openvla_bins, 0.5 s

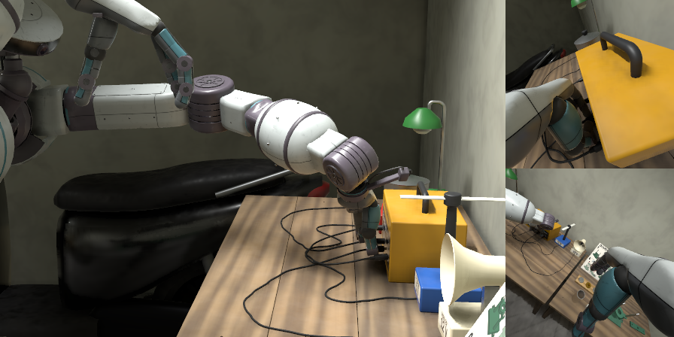R -173 -106 1061, 0 98 22, 100 0 1, 119, tips 21 -14 152, 30 130 154, 6 130 155. L 257 181 1587, 17 97 17, -6 18 -98, 1, tips 24 -42 133, 27 -73 135, 8 -54 93. Base. Camera 558, 0 -98 -22

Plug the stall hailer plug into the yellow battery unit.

128 128 128 128 128 128 255 128 128 128 128 128 128 128 128 128 128 128 128 128 128 128 0 128 125 126 129 131 126 129 129 125 128 128 128
